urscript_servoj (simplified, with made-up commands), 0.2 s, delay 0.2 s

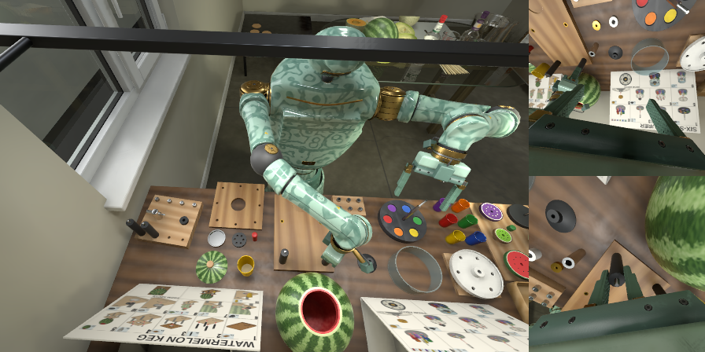R joints 108 -6 -106 52 -105 98 -26, 583 36 112, 0 0 -100, 79 -61 0, 25. L joints 123 66 -80 126 127 -104 74, 473 249 309, 48 -16 -86, 34 94 1, 110. Torso joints 250. Base. Camera 810 -176 877, -56 -2 -83, -5 100 1
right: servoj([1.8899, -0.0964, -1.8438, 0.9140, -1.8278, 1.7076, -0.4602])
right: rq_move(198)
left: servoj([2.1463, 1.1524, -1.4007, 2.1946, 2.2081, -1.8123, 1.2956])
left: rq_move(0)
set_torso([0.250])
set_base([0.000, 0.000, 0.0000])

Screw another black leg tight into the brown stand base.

right: servoj([1.8747, -0.0925, -1.8084, 0.9184, -1.8760, 1.7244, 0.3656])
right: rq_move(223)
